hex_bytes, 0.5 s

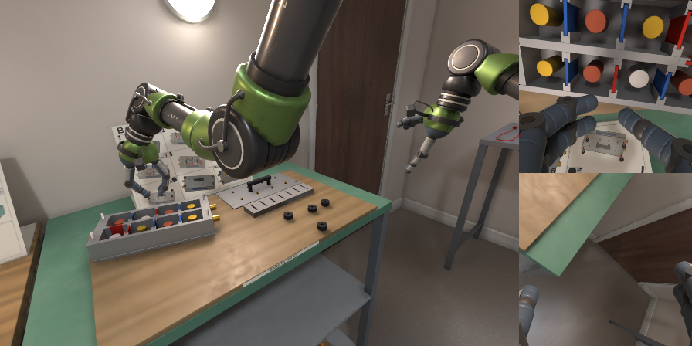R 402 218 672, -19 74 65, 20 -62 76, 126, tips 0 -75 146, 12 74 147, -12 74 147. L -304 285 605, 5 99 13, -95 9 -31, 20, tips 0 21 145, 12 -16 146, -12 -16 146. Base. Camera 404, -2 38 92, 100 6 0

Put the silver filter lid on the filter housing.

7F580580480080080000080080080080080080080080080068C20D8A476D87472B25D8009B680C8006428058006398068007FB7FE
